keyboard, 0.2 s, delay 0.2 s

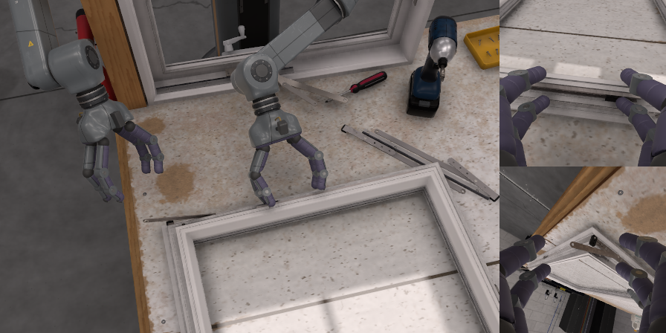R -270 1057 572, 32 75 -58, 58 33 75, 96, tips 22 -58 176, 22 57 176, -22 57 176, -22 -57 176. L 73 1108 570, 29 53 -79, -94 1 -34, 96, tips 22 58 176, 22 -57 176, -22 -57 176, -22 59 176. Camera 1181, -2 87 49, 100 2 0

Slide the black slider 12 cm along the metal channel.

L> d30 f2 w11 i2 q5 j3 ring 0 -1 0
